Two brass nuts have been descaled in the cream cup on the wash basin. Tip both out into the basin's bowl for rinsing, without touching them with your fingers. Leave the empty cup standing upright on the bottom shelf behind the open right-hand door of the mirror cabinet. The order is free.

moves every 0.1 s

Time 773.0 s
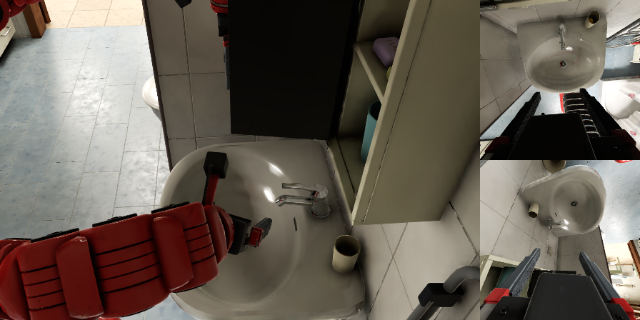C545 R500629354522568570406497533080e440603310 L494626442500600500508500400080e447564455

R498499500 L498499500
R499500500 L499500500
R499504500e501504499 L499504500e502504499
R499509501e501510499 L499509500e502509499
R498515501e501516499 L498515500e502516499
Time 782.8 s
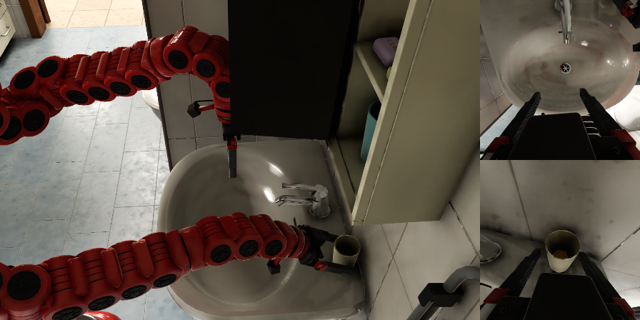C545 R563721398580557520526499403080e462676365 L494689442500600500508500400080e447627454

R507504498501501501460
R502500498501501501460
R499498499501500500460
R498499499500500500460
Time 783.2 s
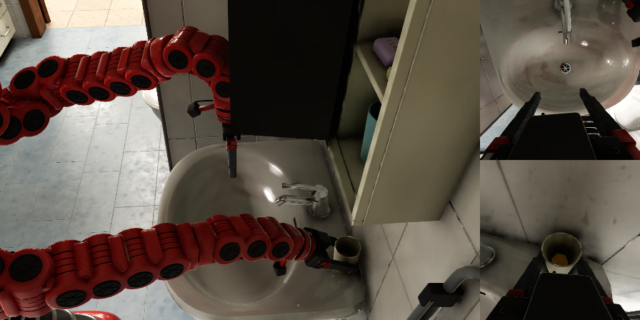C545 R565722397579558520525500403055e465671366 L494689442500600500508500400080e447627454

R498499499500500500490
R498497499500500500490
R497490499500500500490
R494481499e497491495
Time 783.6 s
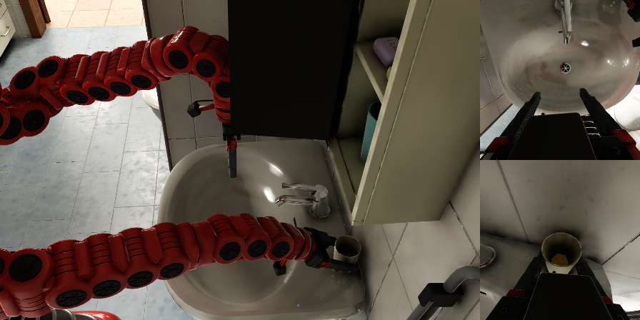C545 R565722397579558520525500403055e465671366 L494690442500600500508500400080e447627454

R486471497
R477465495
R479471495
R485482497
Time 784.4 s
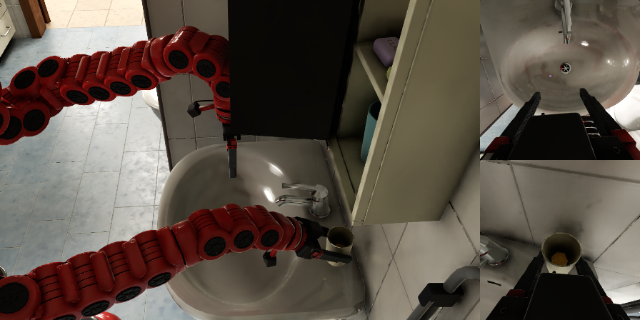C545 R559711396579558520525500403055e459670361 L494689442500600500508500400080e447627454

hold
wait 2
R498499501
hold
hold
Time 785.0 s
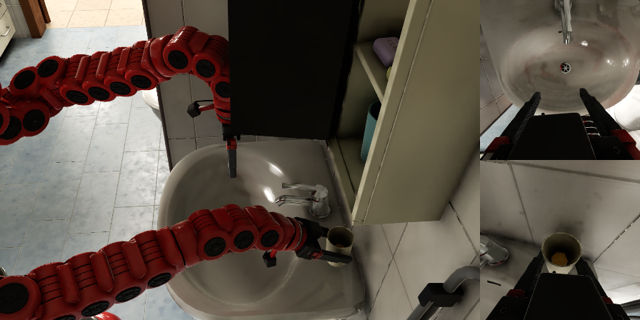C545 R559711396579558520525500403055e459670361 L494689442500600500508500400080e447627454

hold
hold
R482499506495497497500
R468499512490495494500
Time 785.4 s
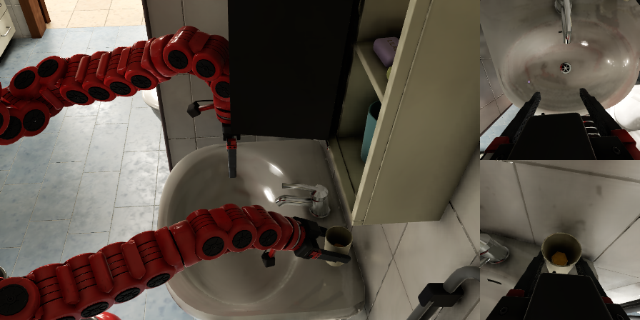C545 R557712396579557520526497404055e458671361 L494689442500600500508500400080e447627455

R462497515488495492500
R467492515490496492500e461527526
R473494513491496493500e466529535 L499499500
R476497511491497494500e466530542
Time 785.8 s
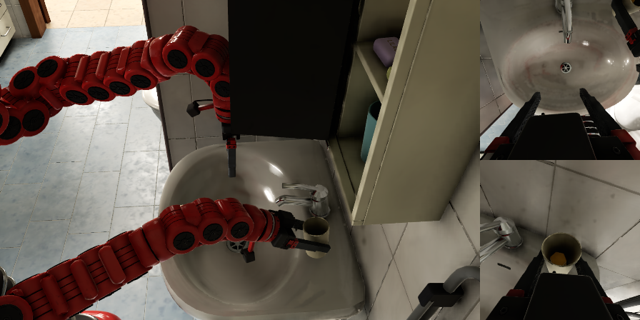C545 R546710402583553519531485406055e445680368 L494689443500600500508500400080e447627455

R473502511489497493500e462532550
R466506513485496491500e454532555 L499499499
R460510516481495490500e449532556
R459514518478495489500e449533551
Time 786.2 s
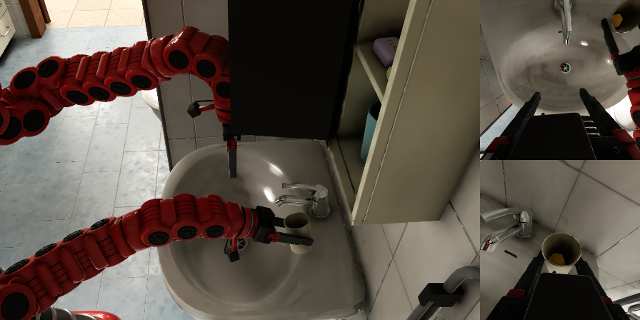C545 R536712406586547517535468412055e431689383 L494690442499600500508500400080e447627454

R462516518477496489500e453536543
R466518518477496489500 L499499499
R470517517477496489500e465540523
R474516516477496489500e470538515
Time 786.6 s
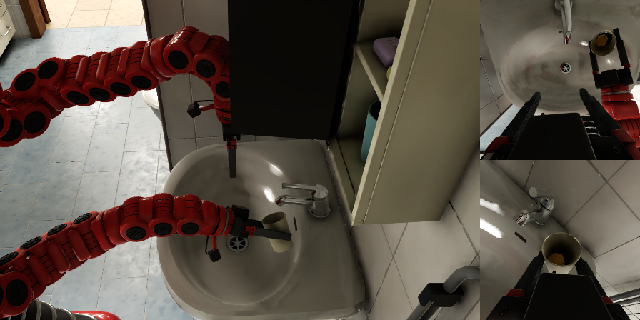C545 R525719411591540511534444425055e416700395 L494690442500600500508500400080e447627454

R478515515477496489500
R483512512477497490500
R487511509473495491500
R492506506466491494500
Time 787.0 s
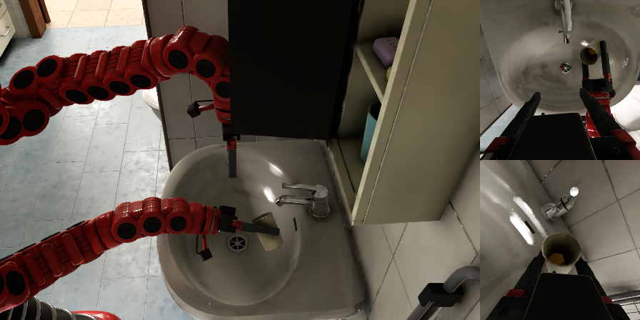C545 R520723415595532505530422445055e409710398 L494690442500600500508500400080e447627454

R496501502456486496500
R498498500447483497500
R499498499441481497500
R499498499439480498500e501498500
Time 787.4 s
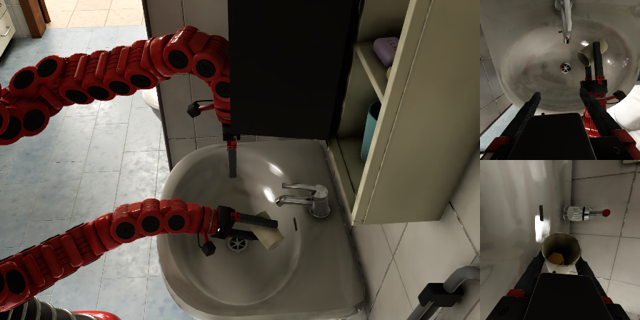C545 R520723416595531505531405503055e408712398 L494690442500600500508500400080e447627454

R499498499442481498500
R499498499447483498500
R499498499453485498500
R499498500459487498500
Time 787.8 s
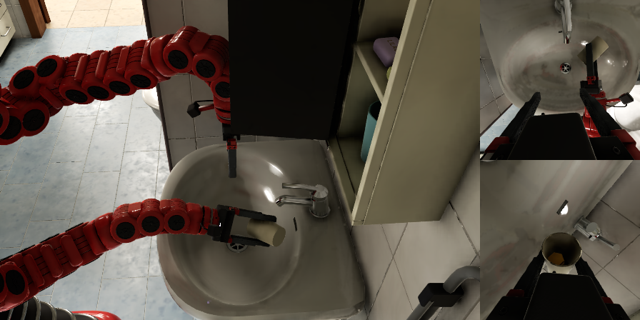C545 R519723416595531505522423560055e407712398 L494690442500600500508500400080e447627454

R499498500464488499500
R499498499468489499500
R499498499471491499500
R499499499474492499500
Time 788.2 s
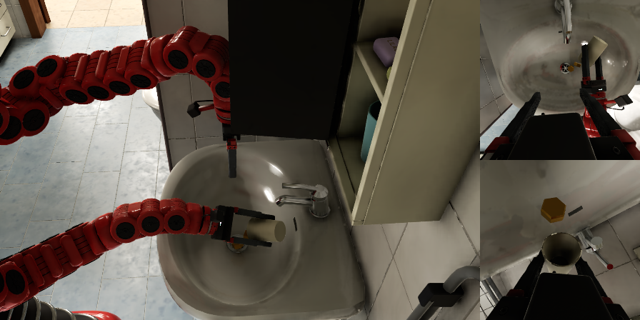C545 R519723416595531505512450586055e408712398 L494690442500600500508500400080e447627454

R499499499479493499500
hold
hold
hold
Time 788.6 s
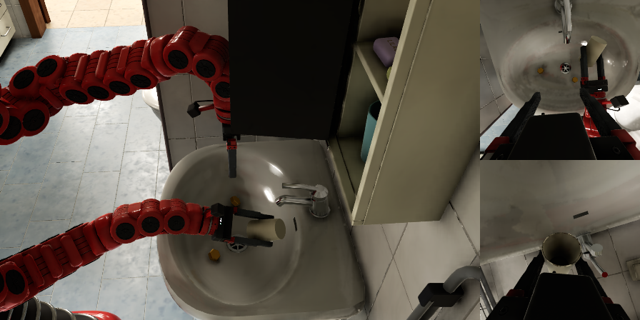C545 R519723416595531505507463592055e408712397 L494690442500600500508500400080e447627454

hold
hold
hold
hold
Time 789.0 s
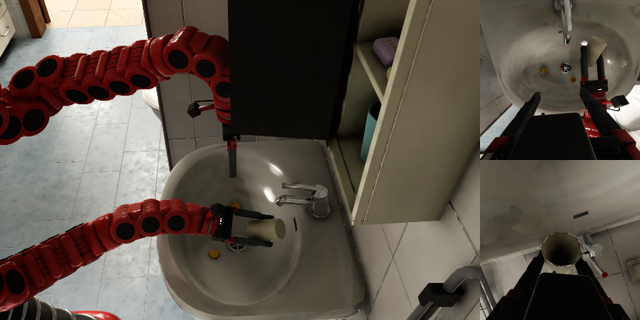C545 R519723416595531505507463592055e408712397 L494690442500600500508500400080e447627454

R500498499
hold
hold
hold
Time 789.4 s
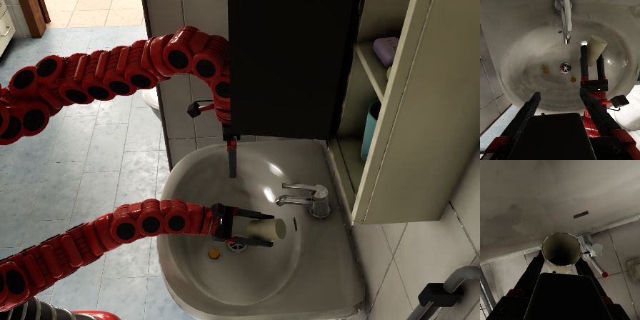C545 R520723416595531505507463592055e408712397 L494690442500600500508500400080e447627454

hold
hold
R499499499518506501500
R499499499537512501500
R499498499556518502500
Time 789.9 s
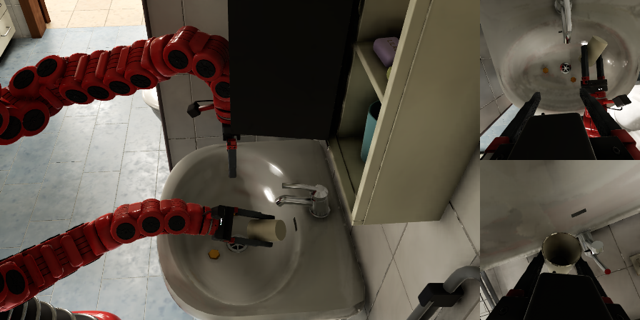C545 R520723416595531505512450586055e408712397 L494690442500600500508500400080e447627454

R499498499565521502500
R499498499568522502500
R499499500570523502500
R499499500570523502500
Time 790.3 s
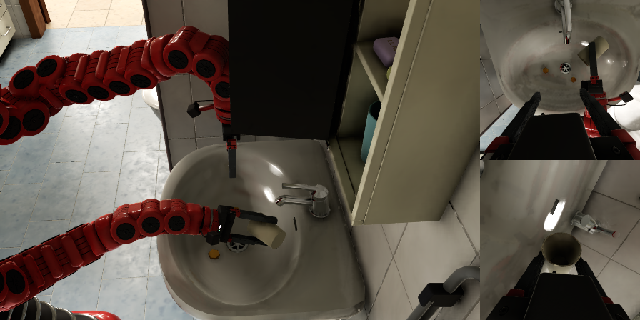C545 R520723415595531505528408526055e408712397 L494690442500600500508500400080e447627454

R500496498568522502500
R500483490556519502500e502487503
R502469480541516503500
R504459469529514503500
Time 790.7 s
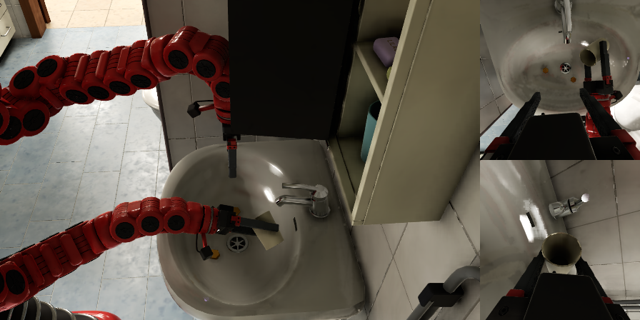C545 R520720413595531504530415458055e408709398 L494690442500600500508500400080e447627454

R505458461524513504500
R507461454522513504500
R508463451522512504500
R509466449521512503500e523481487
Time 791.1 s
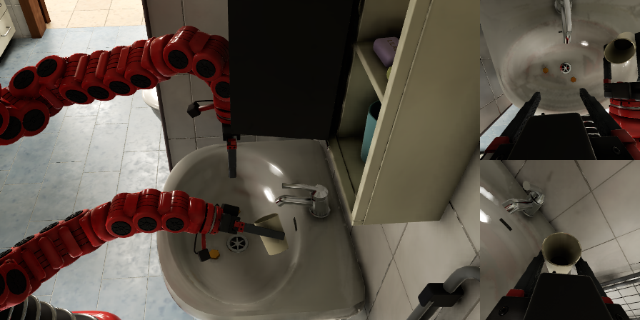C545 R522709402594535500527428435055e411700398 L494690442500600500508500400080e447627454

R509467448521512503500
R509468450521512503500
R509467452522512504500
R508466456522512504500
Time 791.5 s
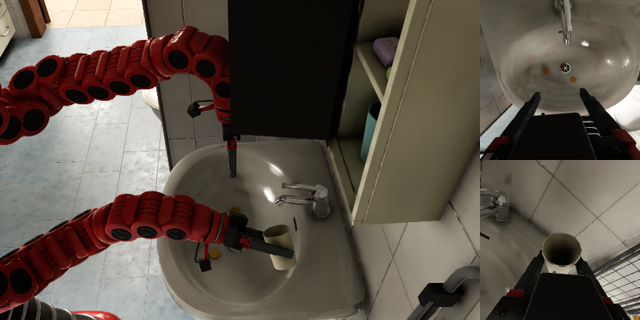C545 R526698384592540497518450415055e419693393 L494690442500600500508500400080e447627454

R507464460522512503500
R505463465522512504500
R505458469522512503500
R504452474522512503500
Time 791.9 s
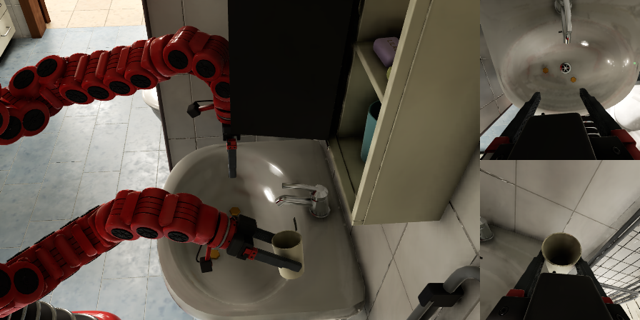C545 R529686373589544494508473404055e428683388 L494690442500600500508500400080e447627454

R503448479521511504500
R502440485519510503500
R500434489517508503500
R499430494511505502500
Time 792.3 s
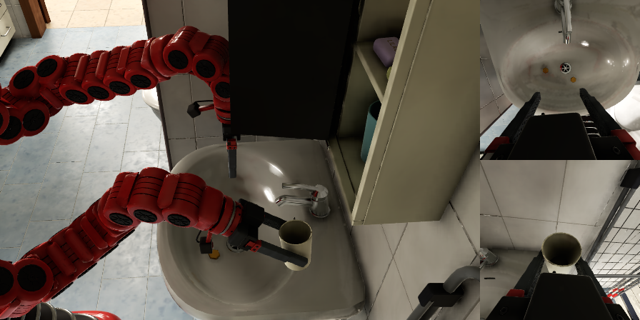C545 R530671368587549494497492400055e437669383 L494690442500600500508500400080e447627454

R499429495506503501500
R499435497
R499446497
R498466499
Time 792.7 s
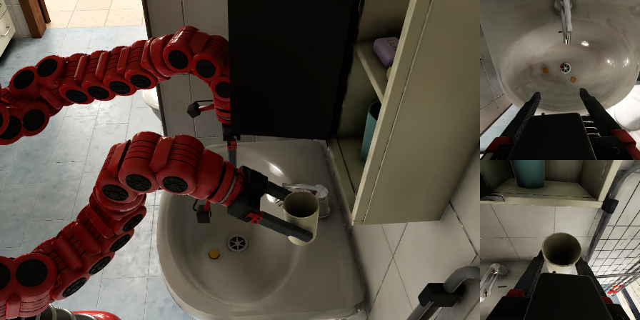C545 R530649366586551494493500400055e444653378 L494690442500600500508500400080e447627454

R499481500
hold
hold
hold
L499498500
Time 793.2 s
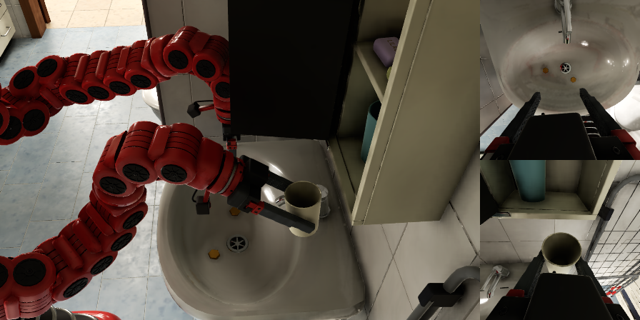C545 R530643366586550494494500400055e445649376 L494690442500600500508500400080e447627454

R498495500e499496497 L499494500e502496499
R498488500e499489497 L499488500e502490499
R498479499e500481496 L498479499e502481499
R498470498e502474495 L498471499e502474499
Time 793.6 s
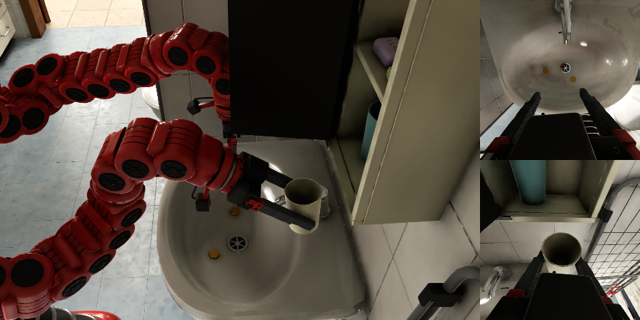C545 R530640366586550494494500400055e444646376 L494687442500600500508500400080e447625454

R498468499e503472495 L498468500e502471499
R499472500e503475497 L499472500e502474499
R499475500e502477498 L499475500e502475499
R499477500e501478499 L499477500e502476499
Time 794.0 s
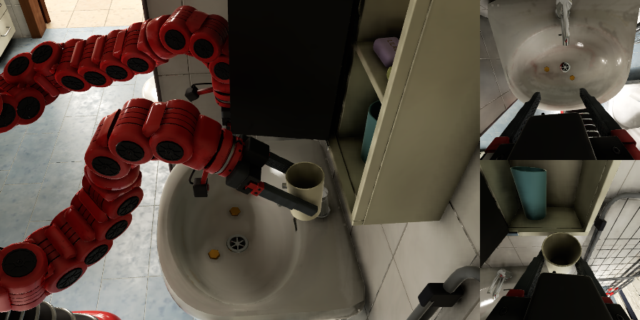C545 R530632366586550494494500400055e445638375 L494678442500600500508500400080e447616454

R499475499e501476499 L499475500e502475499
R498472499e501474498 L498472500e501473499
R498473499e502475498 L498473499e502474499
R498473500e502476498 L498474499e501474499
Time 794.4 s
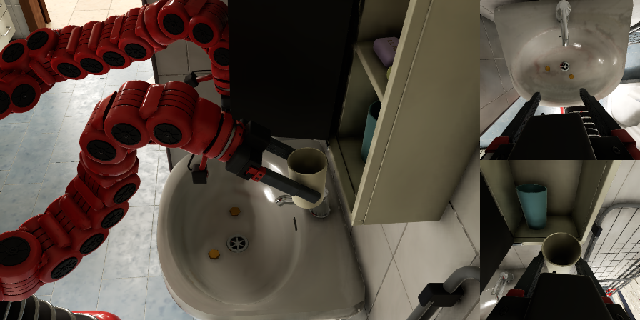C545 R530623366586550494494500400055e444629375 L494669442500600500508500400080e447608454

R499476500e502478499 L499476499e502476499
R499475500e502477499 L499475500e502475499
R499477499e501478500 L499477500e502476499
R498482499e500482501 L499482500e501479499
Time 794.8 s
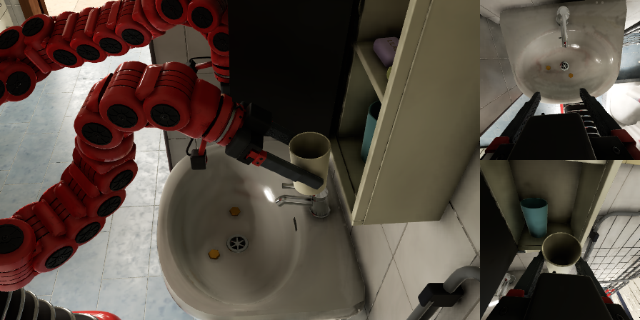C545 R530616366586550495494500400055e445622375 L494662442500600500508500400080e447600454

hold
hold
hold
L499498499
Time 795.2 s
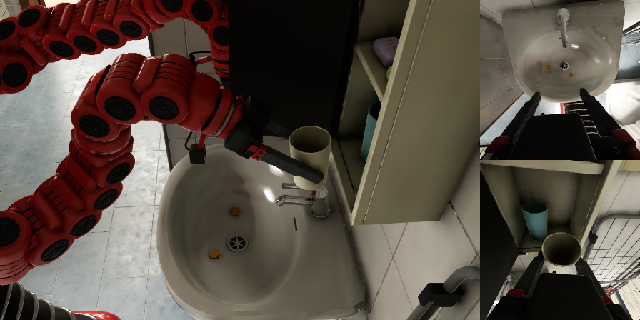C545 R530614366586551495494500400055e444619376 L494660442500600500508500400080e447597454

hold
hold
R508498499501500501500
R518499498501500504500
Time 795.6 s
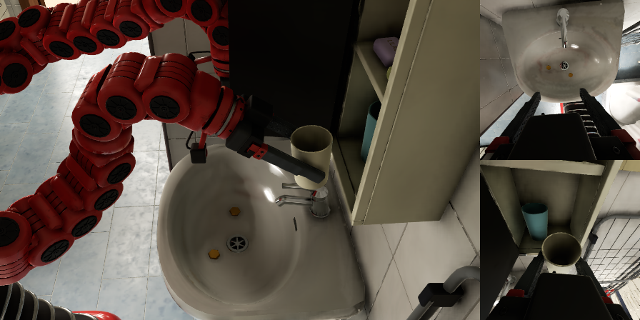C545 R530613366586551495494500400055e444619376 L494660442500600500508500400080e447597454

R530501496501499507500
R537504494502499509500
R541505493502499507500
R542504493
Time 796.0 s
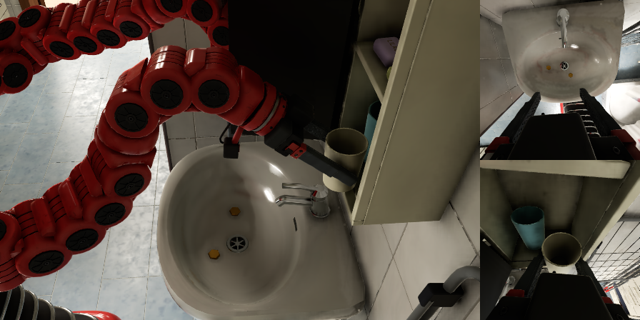C545 R544614366581559494493500400055e455612363 L494660442500600500508500400080e447597455

R538502494
R533503495
R525504496
R518507497
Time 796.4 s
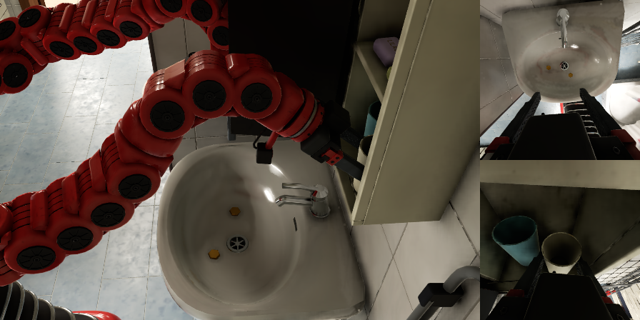C545 R555616364580559495494500400055e461606357 L494660442500600500508500400080e447597454

R511505499
R505505499
R501503499
hold
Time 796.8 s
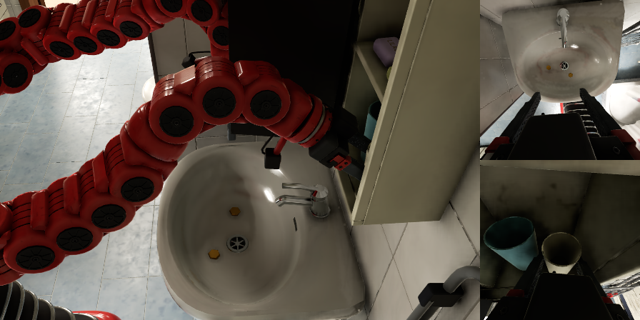C545 R557618364581559496494501400055e462606356 L494660442500600500508500400080e447597455

hold
hold
R499499500500500500510
R499499500500500500506
hold
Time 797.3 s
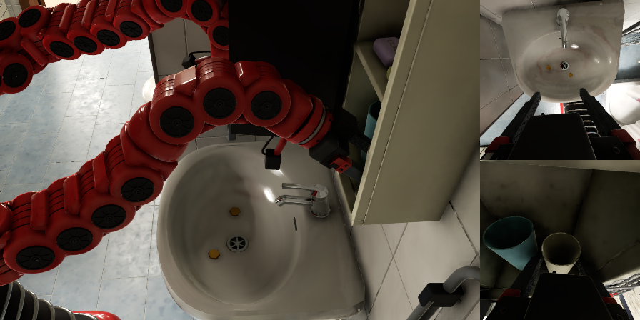C545 R557618364581559496494501400062e462606356 L494660442500600500508500400080e447597455

R498498500
R493498499
R484498501
R471498503500500499500
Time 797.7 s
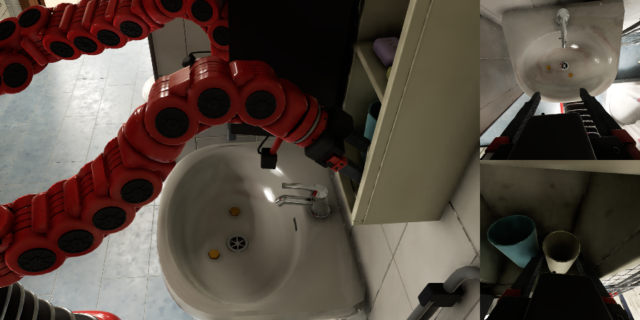C545 R556618364581558496494501400061e461607356 L494660442500600500508500400080e447597454

R456497504500500497500
R446495507499500493519
R439492506499500489500
R441494504499501486500
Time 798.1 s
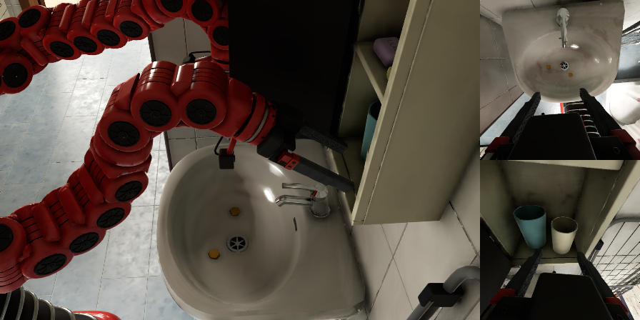C545 R538615366587550497496501400078e451618367 L494660442499600500508500400080e447597455

R447496502500501486500e454532561
R460500499499502489500e465523547
R476501498
L499499499
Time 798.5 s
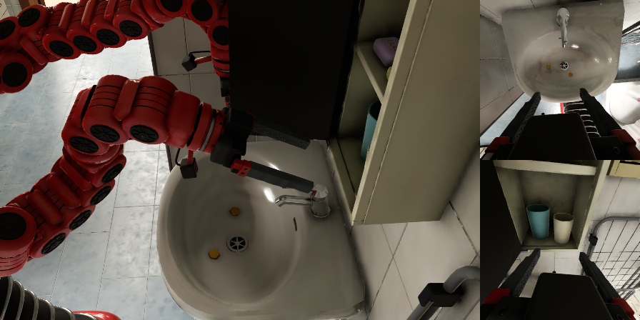C545 R526615366592539497496502400080e438627383 L494660442499600500508500400080e447597454

hold
hold
R498499500500501500500 L499498500
hold
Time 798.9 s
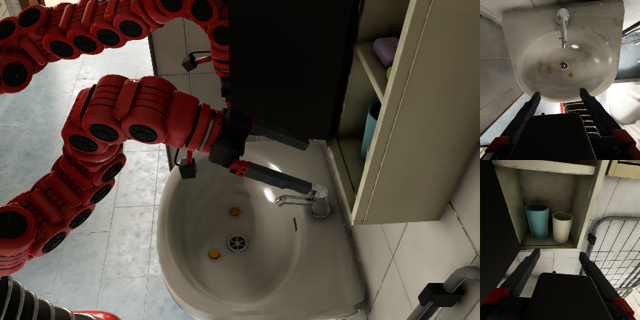C545 R526615366592539495494501400080e437627384 L494659442500600500508500400080e447597454

hold
R499499499
hold
L498499499
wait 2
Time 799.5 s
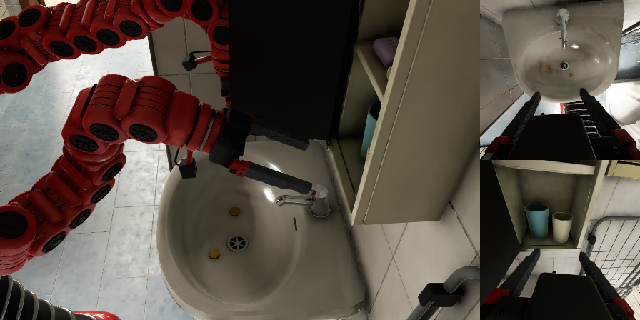C545 R526615366592539495494501400080e437627385 L494659442500600500508500400080e447597454

hold
hold
hold
hold
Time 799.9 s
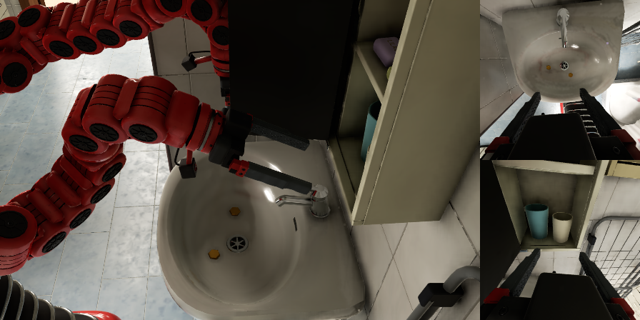C545 R526615366592539495494501400080e437627385 L494659442500600500508500400080e447597454

hold
hold
hold
hold
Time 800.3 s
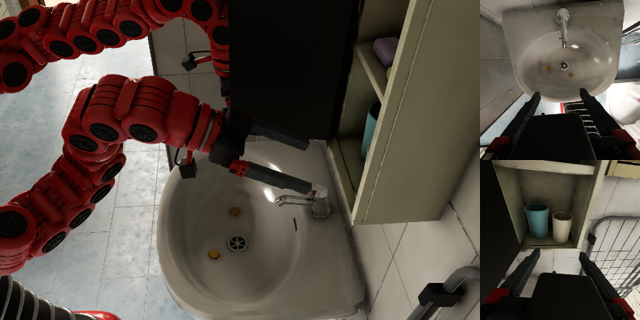C545 R526615366592539495494501400080e437627385 L494659442500600500508500400080e447597454

done
